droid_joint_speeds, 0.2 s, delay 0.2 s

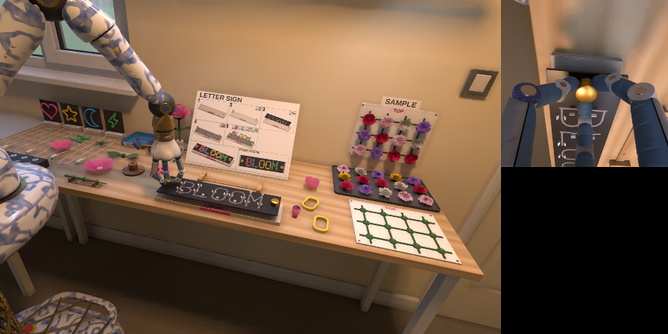R joints 49 34 2 111 -2 35 -22, 354 -320 57, 0 0 -100, 91 -41 0, 19, tips 0 -16 145, 16 9 145, -16 10 145. Torso joints 516. Base. Camera -346 -711 550, 86 15 -48, 21 -97 8

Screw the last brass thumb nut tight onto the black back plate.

[-0.33, 0.03, -0.40, -0.01, 0.40, 0.04, 1.85, 0.97, 0.000, 0.000, 0.000, 0.000, 0.000, 0.000, 0.000, 0.000, 0.000, -0.002, 0.000, 0.000, 0.00]
